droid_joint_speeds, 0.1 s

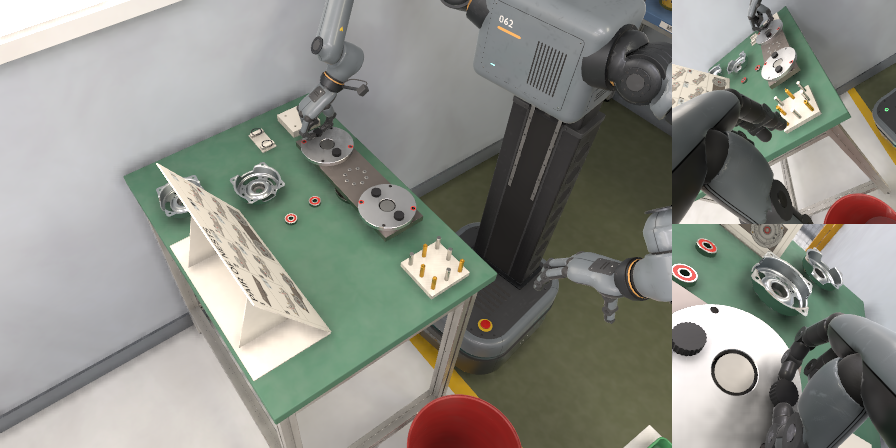R joints 33 113 -73 126 -148 27 -96, 384 -408 60, 0 0 -100, 98 -22 0, 10, tips 16 28 107, 25 63 108, 6 45 64, -14 43 57. L joints 7 78 7 106 118 -93 -67, 449 381 242, 0 0 -100, 0 100 0, 96, tips 17 13 122, 29 -106 123, 6 -107 125, -18 -107 121. Torso joints 738. Base. Camera 1109 502 1124, -41 -47 -78, -74 68 -3

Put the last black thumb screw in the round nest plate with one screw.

[0.09, -0.22, 0.10, 0.29, -0.16, 1.37, 1.34, 1.00, 0.000, 0.000, 0.000, 0.000, 0.000, 0.000, 0.000, 0.000, 0.000, 0.000, 0.000, 0.000, 0.01, 0.00, -0.01, -0.01, 0.00, 0.00, 0.00, 0.00, 0.000, 0.000, 0.000, 0.000, 0.000, 0.000, 0.000, 0.000, 0.000, 0.000, 0.000, 0.000, 0.000, 0.000, 0.000, 0.00]
